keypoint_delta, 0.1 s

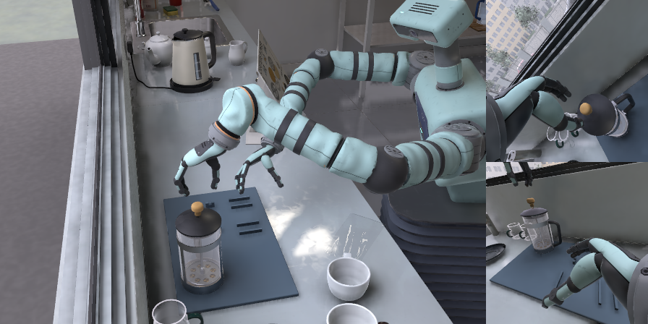R 28 767 1132, 13 65 -75, -99 1 -17, 81, tips 13 -13 102, 18 87 104, 3 87 105. L -102 618 916, 0 100 0, 96 0 27, 46, tips 13 -10 104, 20 -68 105, 5 -68 105. Base. Camera 889, -1 52 85, 100 2 0

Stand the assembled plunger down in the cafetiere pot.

R494466537503509515516520516t500507503i500492501m500489501 L508498497505500500496500498t500500500i500500500m500500500 B500500500
